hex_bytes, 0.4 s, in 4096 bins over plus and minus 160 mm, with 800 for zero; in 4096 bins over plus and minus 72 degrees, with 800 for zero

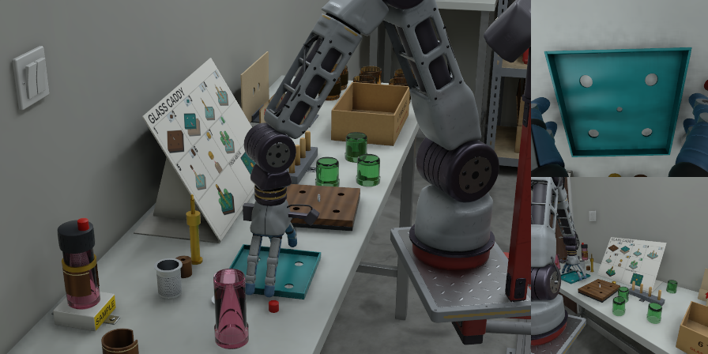R -4 845 1477, 0 100 0, -25 0 -97, 126, tips 18 -96 131, 18 96 133, -18 96 133, -18 -96 133. Base. Camera 1672, -1 40 92, 100 2 0

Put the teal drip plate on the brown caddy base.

8067FF80E80080080000080084283B8007AF8308007AF830800852830800800800
